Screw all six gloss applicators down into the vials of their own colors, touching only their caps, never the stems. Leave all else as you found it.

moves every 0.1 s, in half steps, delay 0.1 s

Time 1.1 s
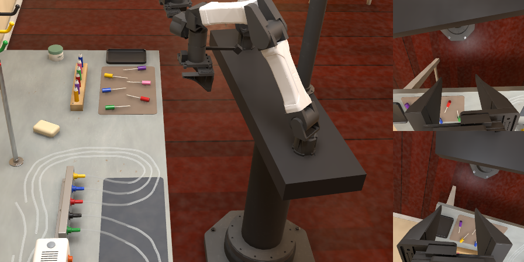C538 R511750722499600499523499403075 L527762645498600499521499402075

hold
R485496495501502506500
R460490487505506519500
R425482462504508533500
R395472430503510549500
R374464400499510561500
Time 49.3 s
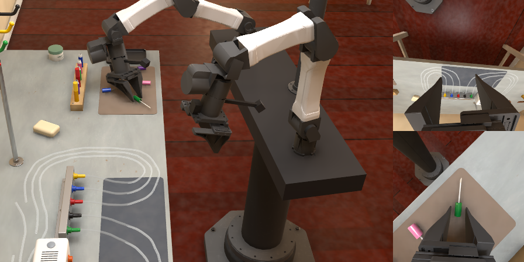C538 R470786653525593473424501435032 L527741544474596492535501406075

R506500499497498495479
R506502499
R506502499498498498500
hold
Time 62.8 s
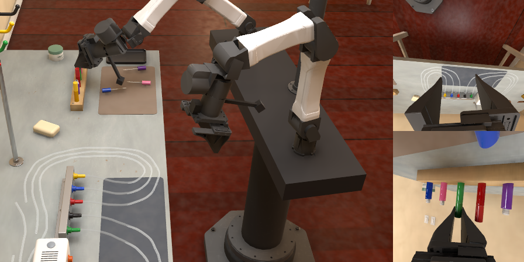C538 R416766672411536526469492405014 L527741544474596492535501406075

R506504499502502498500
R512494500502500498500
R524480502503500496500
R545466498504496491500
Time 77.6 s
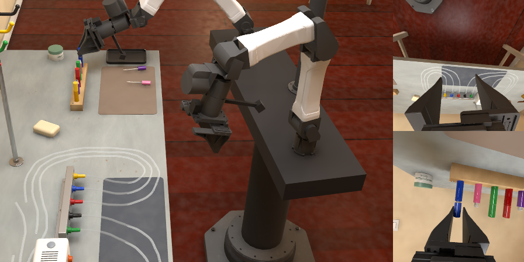C538 R415765692409534475525494403020 L527741544474596492535501406075

R483518538501498492500
R472518532503508492500
R461516527
R453514524507518495500
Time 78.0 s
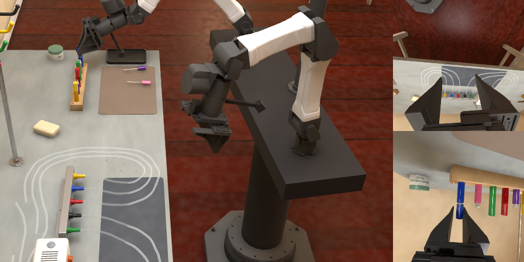C538 R413766694412535467532490406021 L527741544474596492534501406075

R461512515509520497500
R473508505508520499500
R491498482508520503500
R505490458505516507500
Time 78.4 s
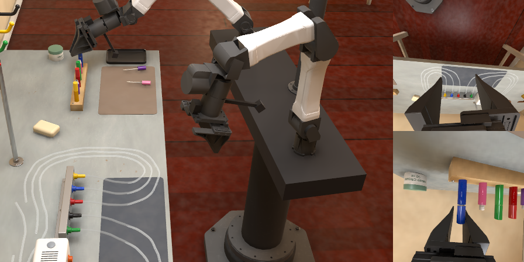C538 R408766692412536468530490405021 L527741544474596492534501406075

R517486452501508506500
R522482469499504508500
R533480475495496505500
R543480477493488505500
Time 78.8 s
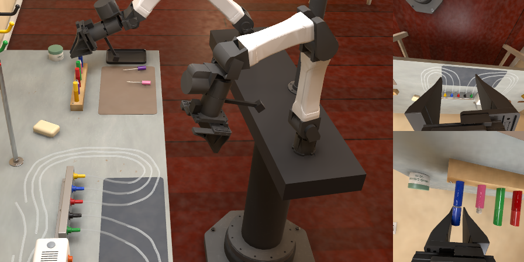C538 R409766689409535478522496403021 L527741544474596492534501406075

R542482481493484503500
R535486488493482503500
R516496511494480501500
R502504537496482497500
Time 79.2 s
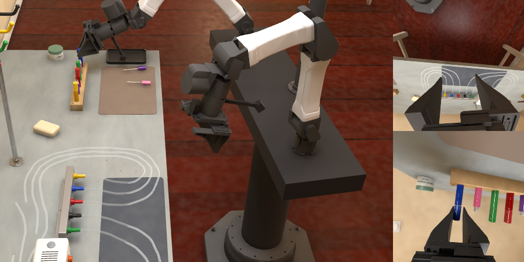C538 R415767691409536479521496402021 L527741544474596492534501406075

R488508545
R481508535501494496500
R467506525503502496500
R455506522504512499500
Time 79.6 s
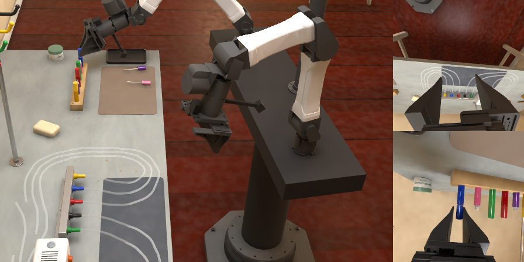C538 R415767695412537469530492405021 L527741544474596492534501406075

R449502521504516501500
R454498518
R469488492505520507500
R486480465504520511500
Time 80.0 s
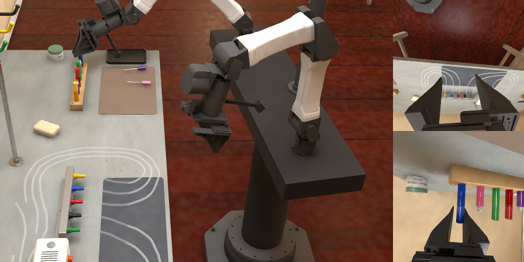C538 R410767693413537467531490406021 L527741544474596492534501406075

R499476451504514511500
R507478450500508510500
R518480467497500508500
R534482471495492505500
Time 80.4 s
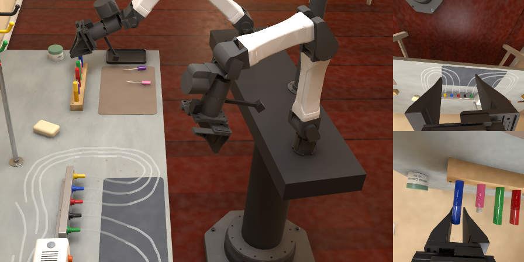C538 R409766689409535476523495403021 L527741544474596492534501406075

R545486476493486503500
R549494478
R539504489494482497500
R527514499496482491500
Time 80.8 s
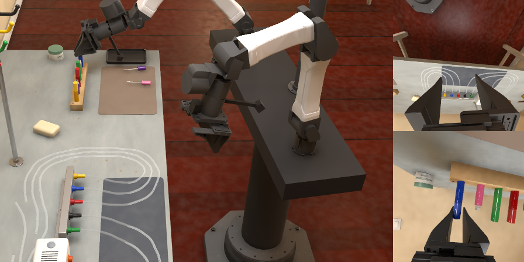C538 R413765690408534480521497402021 L527741544474596492535501406075

R515516507
R508516512496488491500
R506512511
R503508505
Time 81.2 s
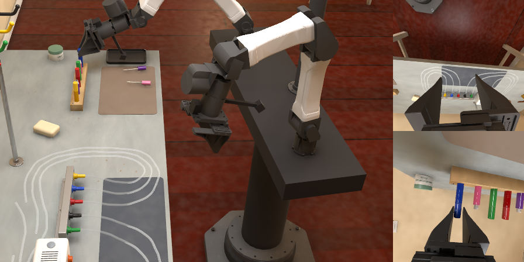C538 R415766693410535475525495403020 L527741544474596492534501406075

R502506500501496496500
hold
hold
R502506498502498498491
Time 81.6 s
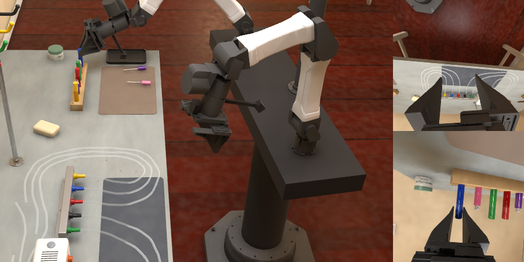C538 R415767693410535473526494404020 L527741544474596492534501406075

R502506502500502498500
R498500512500516500500
R495498519498534502496
R495504526498556500495
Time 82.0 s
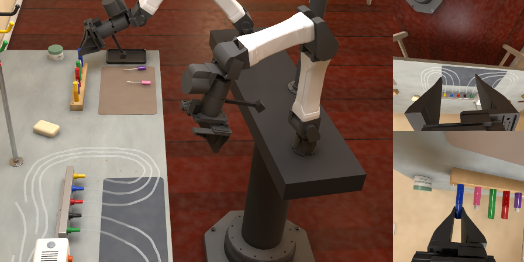C538 R415767693411536473526494404014 L527741544474596492534501406075

R500512535499574496500
R505516538499588494500
R511518539499594494500
R517520540499598492500
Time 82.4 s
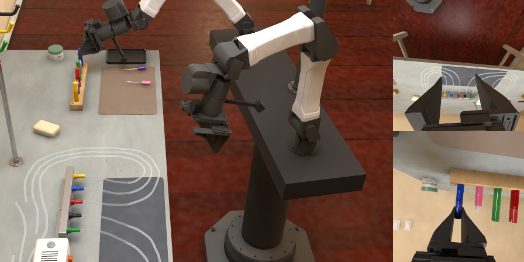C538 R415767693407535493505493400015 L527741544474596492534501406075

R524524539501598492500
R528526537502598490500
R530526534502596490500
R529522530503588492500
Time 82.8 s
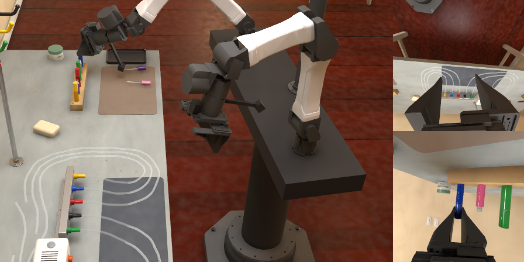C538 R414767694411536528467492406015 L527741544474596492534501406075

R526518523503576494500
R520512516503558496500
R513508506500540498500
R511508504500526500500
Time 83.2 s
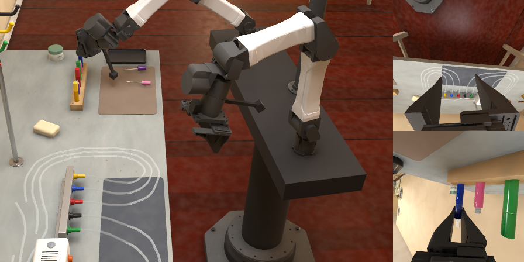C538 R414767695426537557437492423015 L527741544474596492534501406075

hold
hold
R508506503500504498518
R508504501502502498500
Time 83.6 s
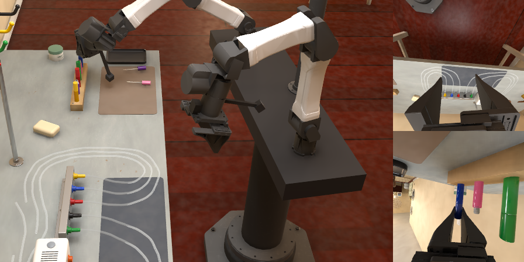C538 R414767695432537563430491429014 L527741544474596492534501406075

R515496495503500496500
R528486483501498496500
R547480466498492487500
R561480454496484479500
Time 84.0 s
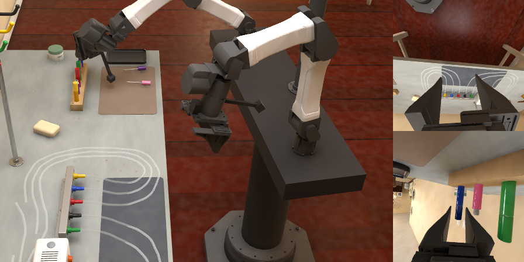C538 R416768694432537563430493429032 L527741544474596492534501406075

R576498453491472458500
R593526458489458435500
R615546462483448416500
R639558464479440403500
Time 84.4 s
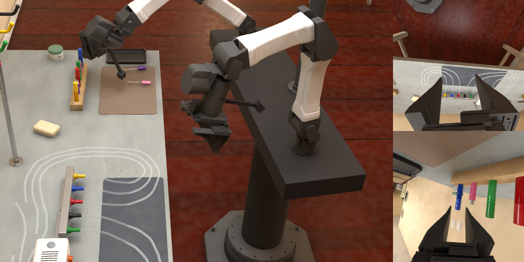C538 R424764688431546556436498423032 L527741544474596492534501406075

R661560462474436398500
R680558461468436397500
R693552457461440400500
R699544456456444405500
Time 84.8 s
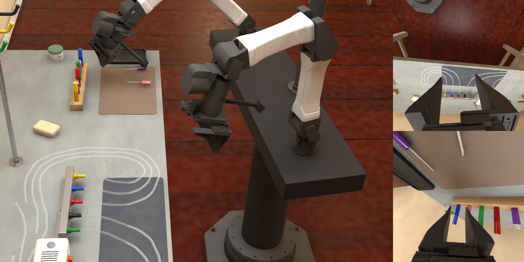C538 R441771683445576534460511409032 L527741544474596492534501406075

R688536461456454415500
R666526469460464428500
R626516480469474446500
R585508489478482464500
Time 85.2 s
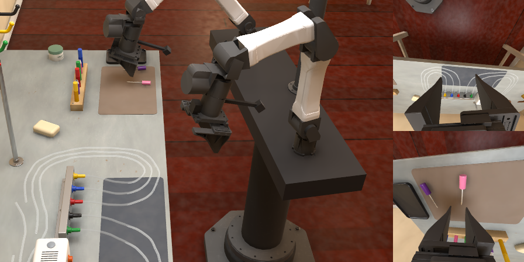C538 R466777679476597509484505401032 L527741544474596492534501406075

R550502493
hold
R513496496
hold
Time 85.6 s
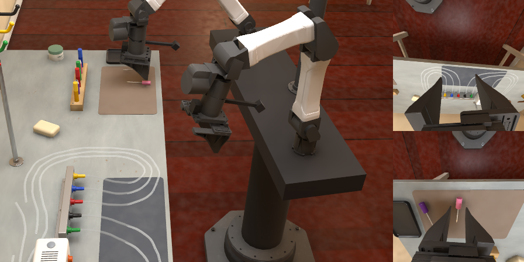C538 R476779678491600500491499400032 L527741544474596492534501406075

R502498498
R496508497498498502500
R489522494497500504500
R487536494497500506500
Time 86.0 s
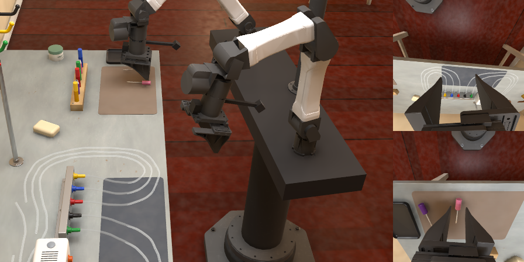C538 R477779678491600499491498400032 L527741544474596492534501406075

R487548496
R492546497497500504500
R494536499498500502500
R496522497
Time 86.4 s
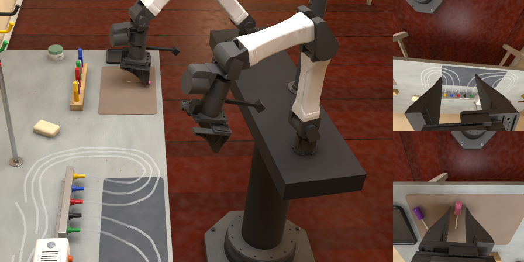C538 R476785678491600499491498400032 L527741544474596492534501406075

hold
hold
hold
R498504498498500500479
